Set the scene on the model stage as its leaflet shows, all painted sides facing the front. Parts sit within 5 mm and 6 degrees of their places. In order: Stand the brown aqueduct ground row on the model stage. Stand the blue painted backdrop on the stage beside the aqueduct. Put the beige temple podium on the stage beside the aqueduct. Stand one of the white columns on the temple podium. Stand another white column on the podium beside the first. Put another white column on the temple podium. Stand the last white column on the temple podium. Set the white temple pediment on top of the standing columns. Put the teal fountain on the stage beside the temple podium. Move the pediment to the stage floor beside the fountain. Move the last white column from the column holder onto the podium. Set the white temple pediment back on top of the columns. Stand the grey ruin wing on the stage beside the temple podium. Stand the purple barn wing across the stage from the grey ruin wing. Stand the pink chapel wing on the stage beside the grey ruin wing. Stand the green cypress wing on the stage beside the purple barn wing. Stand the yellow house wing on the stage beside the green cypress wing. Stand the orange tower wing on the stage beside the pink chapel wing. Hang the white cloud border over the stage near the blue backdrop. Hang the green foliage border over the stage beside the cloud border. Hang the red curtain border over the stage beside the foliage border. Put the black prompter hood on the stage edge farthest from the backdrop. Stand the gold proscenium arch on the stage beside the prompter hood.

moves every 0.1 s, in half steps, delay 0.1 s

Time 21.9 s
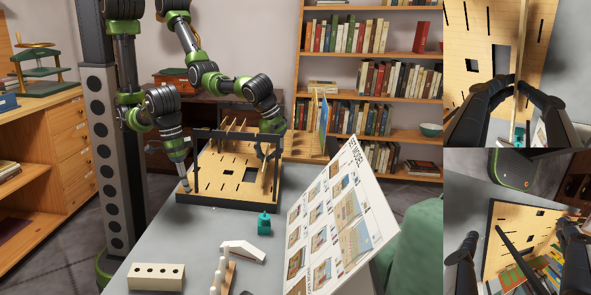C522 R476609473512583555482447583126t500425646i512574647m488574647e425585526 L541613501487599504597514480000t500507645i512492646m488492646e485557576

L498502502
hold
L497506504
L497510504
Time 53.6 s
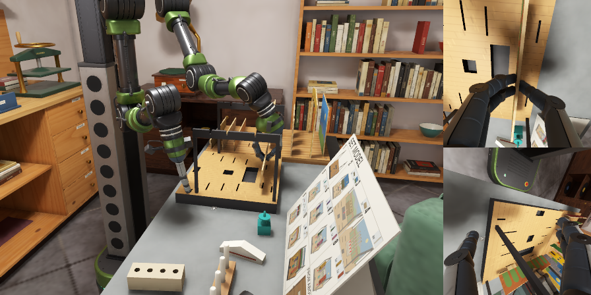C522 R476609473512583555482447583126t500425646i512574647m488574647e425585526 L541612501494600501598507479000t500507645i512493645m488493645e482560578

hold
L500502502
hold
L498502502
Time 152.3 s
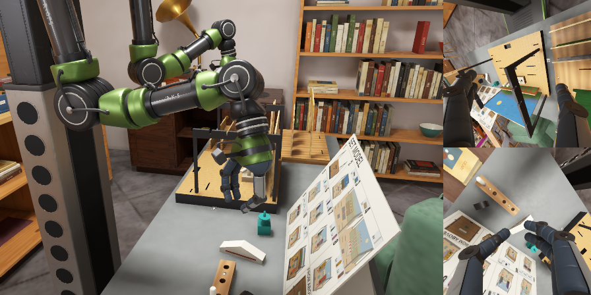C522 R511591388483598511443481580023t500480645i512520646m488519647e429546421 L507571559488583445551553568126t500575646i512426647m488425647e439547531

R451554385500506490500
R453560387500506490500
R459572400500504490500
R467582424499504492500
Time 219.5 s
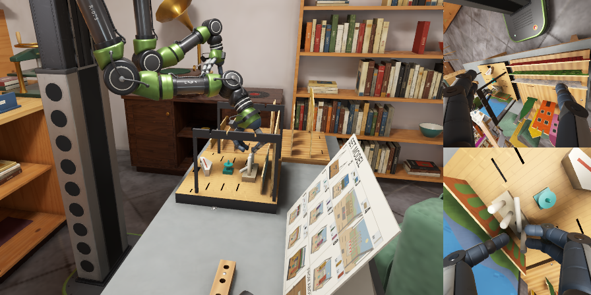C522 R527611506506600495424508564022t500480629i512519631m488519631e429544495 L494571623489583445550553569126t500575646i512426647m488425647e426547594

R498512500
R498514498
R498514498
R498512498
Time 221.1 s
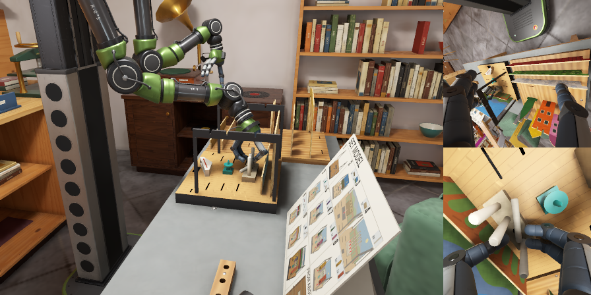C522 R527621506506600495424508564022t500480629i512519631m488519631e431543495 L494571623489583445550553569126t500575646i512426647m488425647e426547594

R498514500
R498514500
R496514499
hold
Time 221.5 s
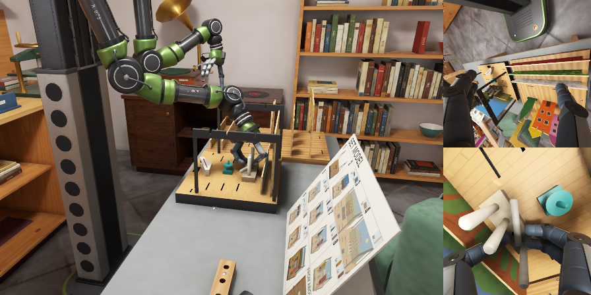C522 R528623506506600495424508564022t500480629i512519631m488519631e432543496 L494571623489583445550553569126t500575646i512426647m488425647e426547594

hold
R498500498
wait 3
R498500500
hold
R498502500
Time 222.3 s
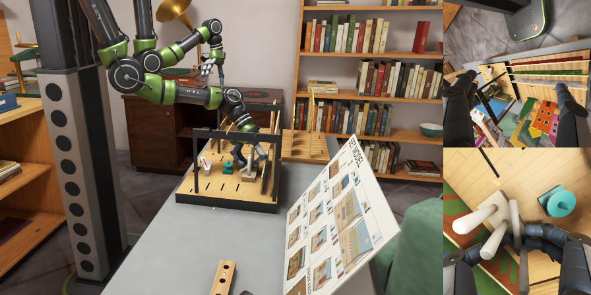C522 R527624506506600495424508564022t500480629i512519631m488519631e432543496 L494571623489583445550553569126t500575646i512426647m488425647e426547594

R498502498
R498504498
hold
R498502500
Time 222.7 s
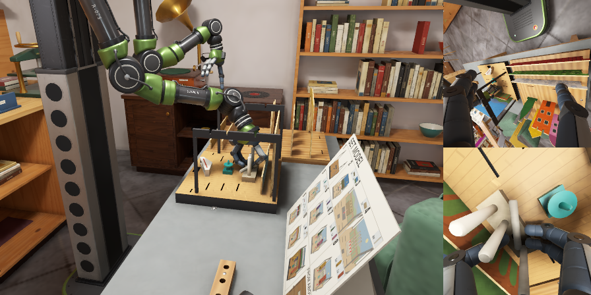C522 R527625506506600495424508564022t500480629i512519631m488519631e432543496 L494571623489583445550553569126t500575646i512426647m488425647e426547594

R498502500
R498502500
R498502500
R498502498
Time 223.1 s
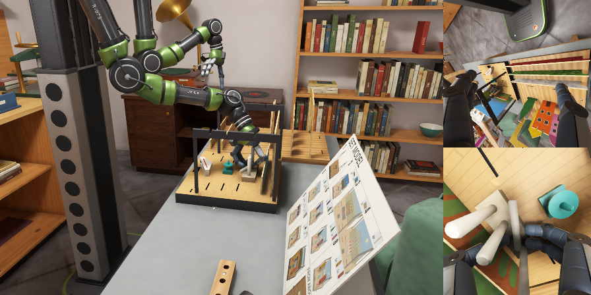C522 R527625506506600495424508564022t500480629i512519631m488519631e433543496 L494571623489583445550553569126t500575646i512426647m488425647e426547594

R498504498
hold
R498502500
R498502500
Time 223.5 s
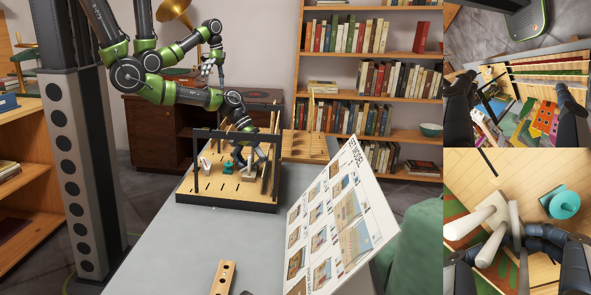C522 R527626506506600495424508564022t500480629i512519631m488518630e433543496 L494571623489583445550553569126t500575646i512426647m488425647e426547594

hold
Rm500501501
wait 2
Rt500505500i500495500m500496501
hold
Rt500505500i500495500m500496501
Rt500505500i500500499m500496500
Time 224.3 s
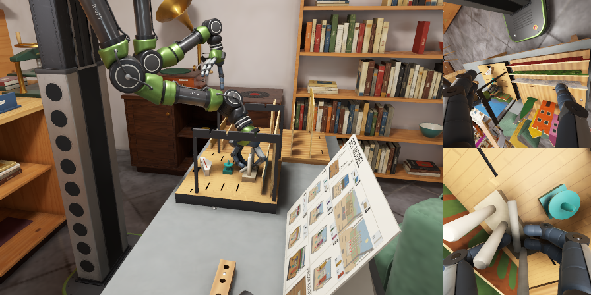C522 R527626506506600495424508564015t500484629i512517631m488515630e433543496 L494571623489583445550553569126t500575646i512426647m488425647e426547594

Rt500505500m500496500
Rt500505500m500496500
Rt500502501m500496501
Rt500501499i500497499m500500499
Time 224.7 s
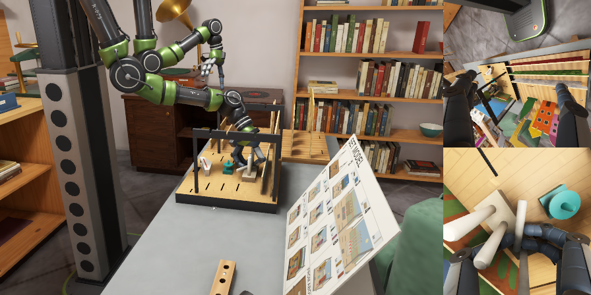C522 R528626506506600495424508564009t500489629i512518631m488512630e433543496 L494571623489583445550553569126t500575646i512426647m488425647e426547594

Rt500502498i500495498m500499499
hold
Rm500498500
Ri500496499m500498500
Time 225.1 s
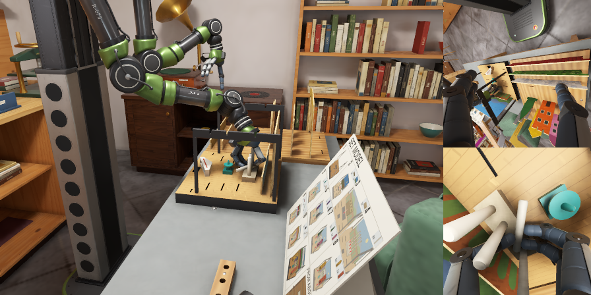C522 R527626506506600495424508564009t500489629i512517630m488512630e433543496 L494571623489583445550553569126t500575646i512426647m488425647e426547594

hold
hold
R500502498
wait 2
R498500498
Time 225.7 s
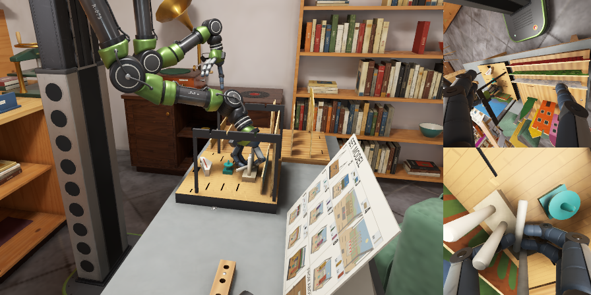C522 R527626506506600495424508564008t500489629i512517631m488512630e433543496 L494571623489583445550553569126t500575646i512426647m488425647e426547594

hold
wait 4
R500502498
hold
hold
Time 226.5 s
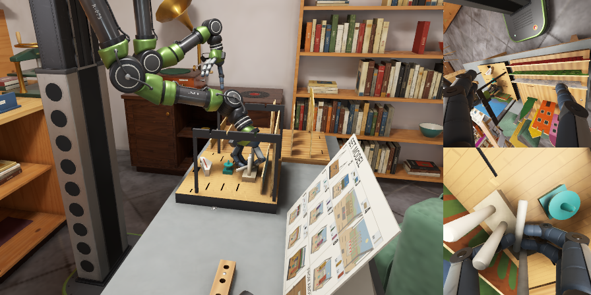C522 R527626506506600495424508564008t500489629i512517631m488512630e433543496 L494571623489583445550552569126t500575646i512426647m488425647e426547594

R500500498
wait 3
R498498498
hold
hold
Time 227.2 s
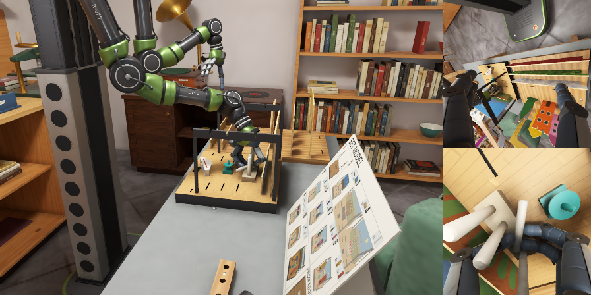C522 R527626506506600495424508564009t500489629i512517631m488512630e433543496 L494571623489583445550553569126t500575646i512426647m488425647e426547594

hold
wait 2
R500498498
hold
hold
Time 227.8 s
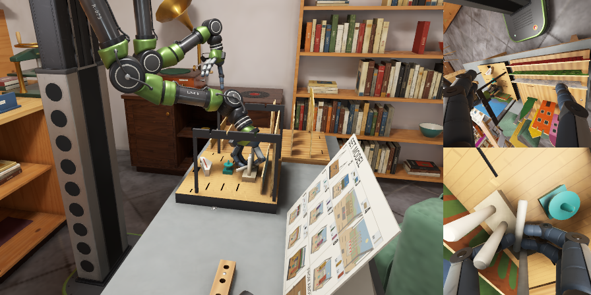C522 R527626506506600495424508564009t500489629i512517631m488512630e433543496 L494571623489583445550553569126t500575646i512426647m488425647e426547594

hold
Rm500497498
hold
hold
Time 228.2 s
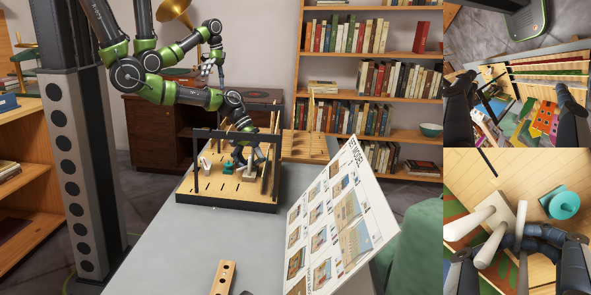C522 R527626506506600495424508564009t500489629i512518631m488512630e433543496 L494571623489583445550553569126t500575646i512426647m488425647e426547594

R498498500
R498496500
hold
hold
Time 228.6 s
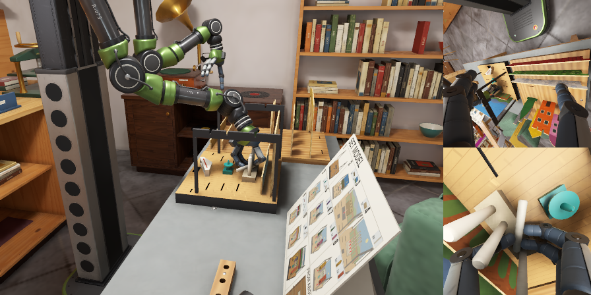C522 R527625506506600495424508564008t500489629i512517631m488512630e433543496 L494571623489583445550553569126t500575646i512426647m488425647e426547594

R498496498
hold
hold
hold
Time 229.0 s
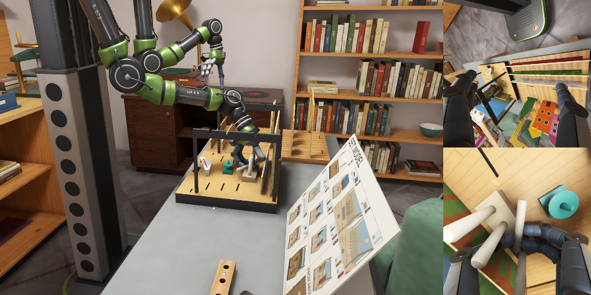C522 R527625506506600495424508564008t500489629i512517631m488512630e432543496 L494571623489583445550553569126t500575646i512426647m488425647e426547594

R498498500
hold
hold
hold
hold
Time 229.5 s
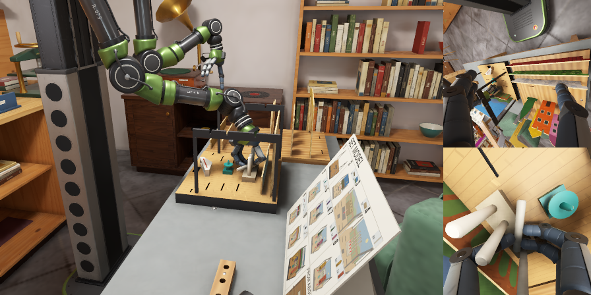C522 R527625506506600495424508564008t500489629i512516631m488512630e432543496 L494571623489583445550553569126t500575646i512426647m488425647e426547594

hold
R498496498
R499494496
R499492496
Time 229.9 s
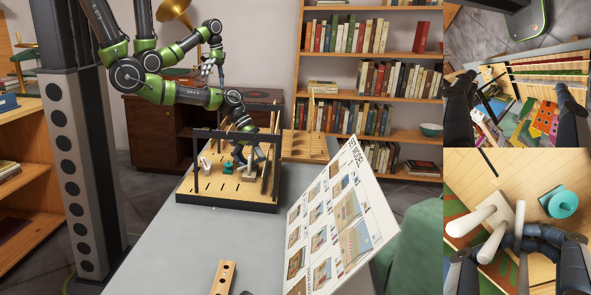C522 R528625506506600495424508564008t500489629i512516631m488512630e432543496 L494571623489583445550553569126t500575646i512426647m488425647e426547594

R498488498
R498484498
R498482498
R498478498
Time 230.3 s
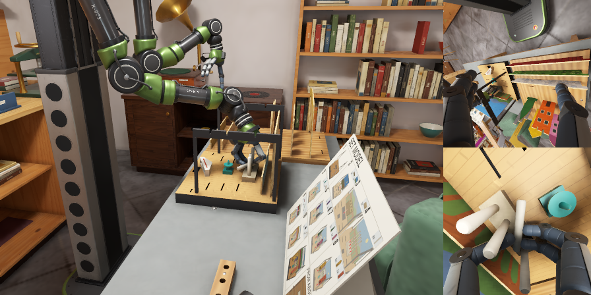C522 R528623506506600495424508564008t500489629i512516631m488512630e432543495 L494571623489583445550553569126t500575646i512426647m488425647e426547594

R498474500
R498472500
R498470500
R498470500
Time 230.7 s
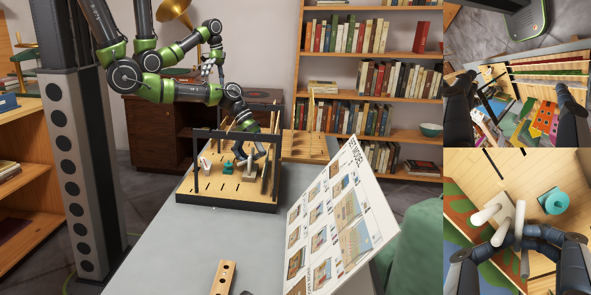C522 R528619506506600495424508564008t500489629i512516631m488512630e430544495 L494571623489583445550553569126t500575646i512426647m488425647e426547594

R498468500
R498468500
R498468500
R496468497
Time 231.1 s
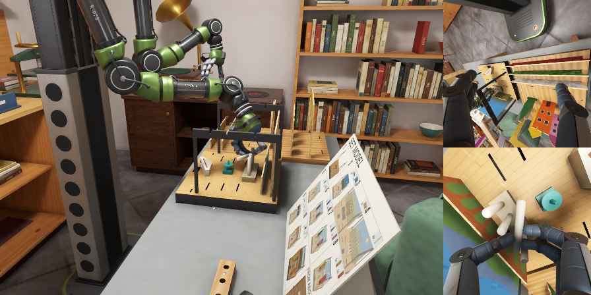C522 R528613506506600495424508564008t500489629i512516631m488512630e429544495 L494571623489583445550553569126t500575646i512426647m488425647e426547594

R498466498
R498468498
R498470500
R498476500
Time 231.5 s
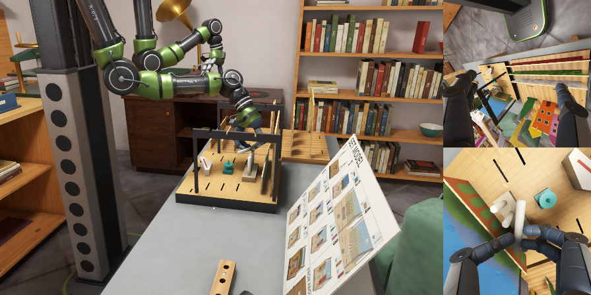C522 R528608506506600495424508564008t500489629i512516631m488512630e428544495 L494571623489583445550553569126t500575646i512426647m488425647e426547594

R498480500
hold
R498492500
hold
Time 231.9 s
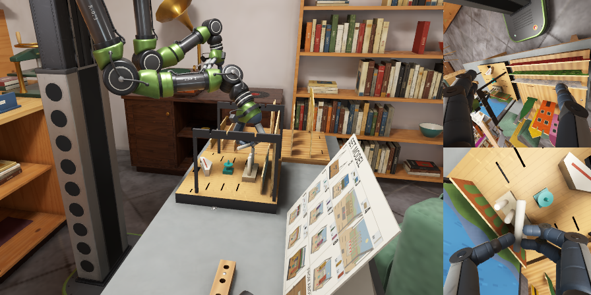C522 R528605506506600495424508564008t500489629i512516631m488512630e428544494 L494571623489583445550553569126t500575646i512426647m488425647e426547594

hold
hold
R491496503502494500500
R482494509502488498500
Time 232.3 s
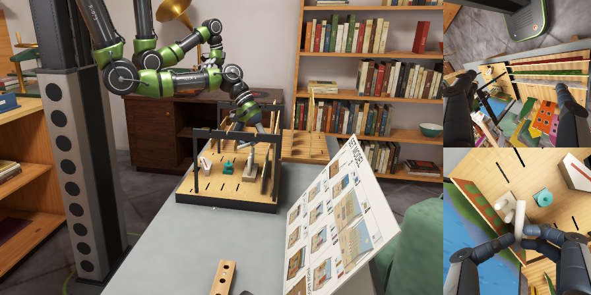C522 R527605506506600495423508564008t500489629i512516631m488512630e428544494 L494571623489583445550553569126t500575646i512426647m488425647e426547594

R469490519503478496500
R457488530503470492500
R447490540503462494500
R443498550503458494500
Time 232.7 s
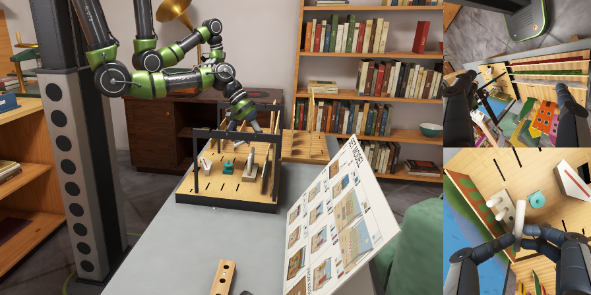C522 R521603511510600498414510551008t500489629i512516631m488512630e419546492 L494571623489583445550553569126t500575646i512426647m488425647e426547594

R452510559500456500500
R462526563499454504500
R479544566496456510500
R492560565496456514500
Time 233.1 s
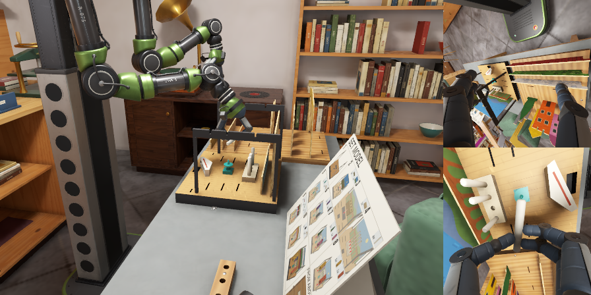C522 R514607521508600499404508526008t500489629i512516631m488512630e414547491 L494571623489583445550552569126t500575646i512426647m488425647e426547595

R503570557497460516500
R505574545498466514500t500502500
R502570527498476510500
R500562514499486506500
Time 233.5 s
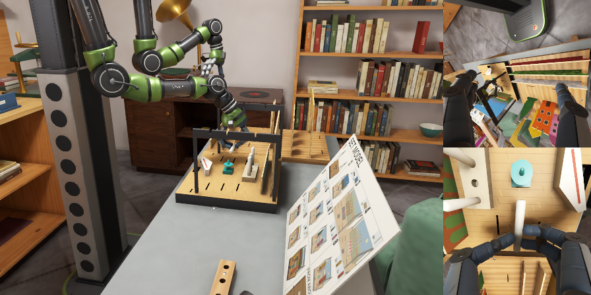C522 R515619530500600498400500505008t500488629i512516630m488512630e421546495 L494571623489583445550553569126t500575646i512426647m488425647e426547594

R497550504
R498538500
R496524497
hold
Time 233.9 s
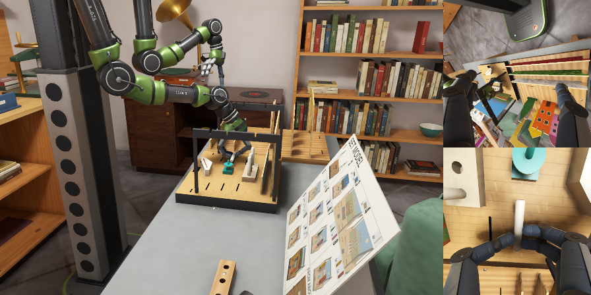C522 R515627531499600498400499502008t500488630i512516630m488511629e424545496 L494571623489583445550552569126t500575646i512426647m488425647e426547594

hold
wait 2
R500502500
R500508500
R500510498
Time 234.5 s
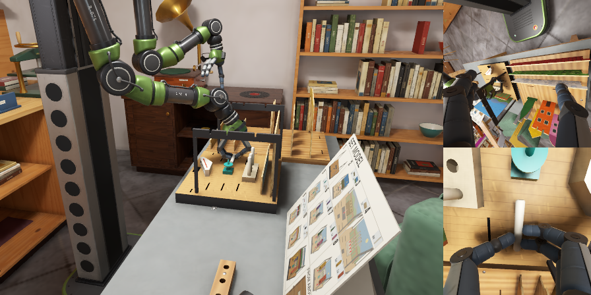C522 R515628531499600498400499503008t500488630i512516630m488511629e424545496 L494571623489583445550553569126t500575646i512426647m488425647e426547594

R498510498
R498506498
R498506500t500503498
R498504500
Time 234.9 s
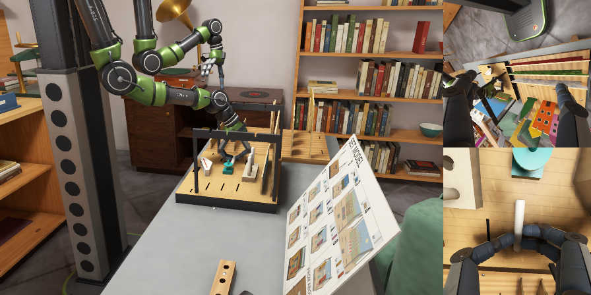C522 R515630531499600498400499503008t500488630i512516630m488511629e425545497 L494571623489583445550553569126t500575646i512426647m488425647e426547594

R496506499
hold
R498506500
R498498500
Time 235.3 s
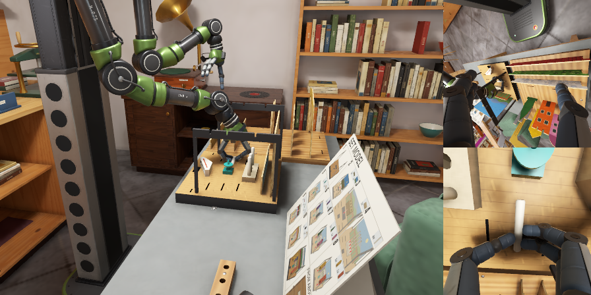C522 R515630531499600498400499503007t500489629i512516630m488511629e425545497 L494571623489583445550553569126t500575646i512426647m488425647e426547594

hold
hold
hold
hold
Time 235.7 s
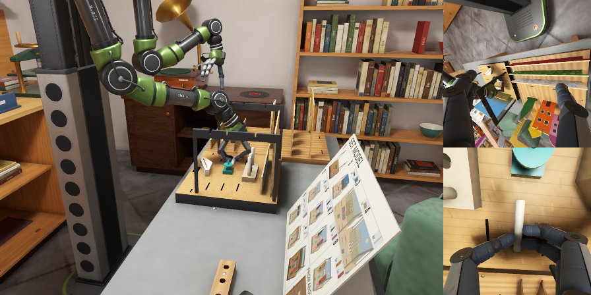C522 R515630531499600498400499503008t500489629i512516630m488512629e425545497 L494571623489583445550553569126t500575646i512426647m488425647e426547594

hold
Ri500499500
R496500497t500501500m500499500
Rt500499500i500501500m500501500
Rt500498500i500502500m500502500
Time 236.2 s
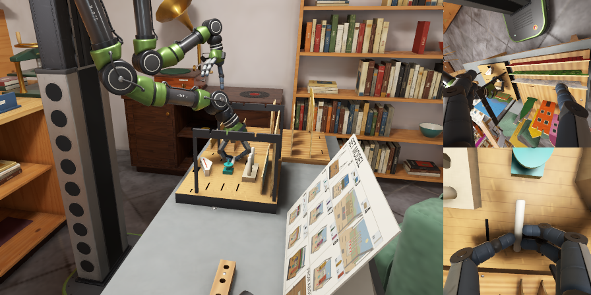C522 R515630531499600498400499503008t500488629i512516631m488512630e425545497 L494571623489583445550553569126t500575646i512426647m488425647e426547594

Rt500496500i500504500m500503500
Rt500495500i500505500m500504500
Rt500490500m500506500
Rt500490501i500501500m500506501
